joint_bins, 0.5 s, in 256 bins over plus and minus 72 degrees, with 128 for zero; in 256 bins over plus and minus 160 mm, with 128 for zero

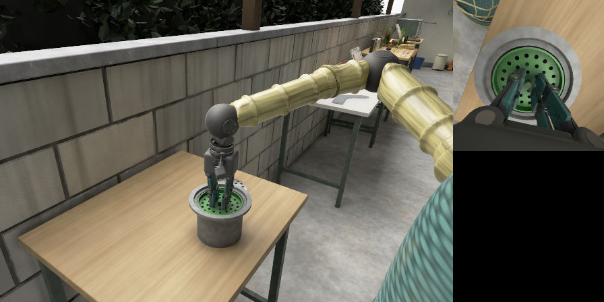R joints 110 45 68 117 -80 -77 -47, 647 -139 120, 0 0 -100, 90 43 0, 22. Torso joints 560. Camera 162 380 622, 60 -67 -44, -73 -68 4

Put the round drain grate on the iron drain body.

129 129 128 128 129 127 127 169 128
